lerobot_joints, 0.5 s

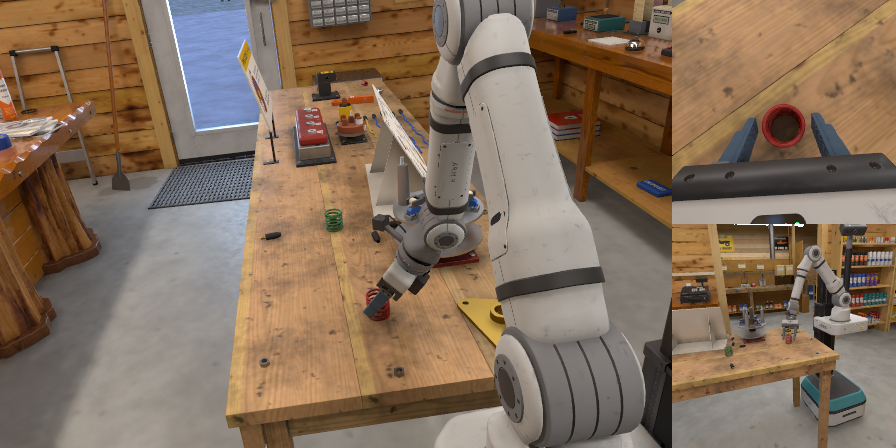R joints 92 33 129 97 28 32, 147 -474 36, 46 -34 -82, -59 -80 0, 63. Torso joints 473. Base. Camera 314 368 638, -11 -89 -45, -98 16 -9
{"j1.pos": 92.1, "j2.pos": 32.7, "j3.pos": 129.3, "j4.pos": 96.9, "j5.pos": 28.3, "j6.pos": 32.0, "grip.pos": 57, "t1.pos": 473.3, "forward.pos": 0.0, "left.pos": 0.0, "turn_left.pos": 0.0}

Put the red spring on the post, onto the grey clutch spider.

{"j1.pos": 92.1, "j2.pos": 32.7, "j3.pos": 129.2, "j4.pos": 96.7, "j5.pos": 28.3, "j6.pos": 32.2, "grip.pos": 32, "t1.pos": 473.3, "forward.pos": 0.0, "left.pos": 0.0, "turn_left.pos": 0.0}
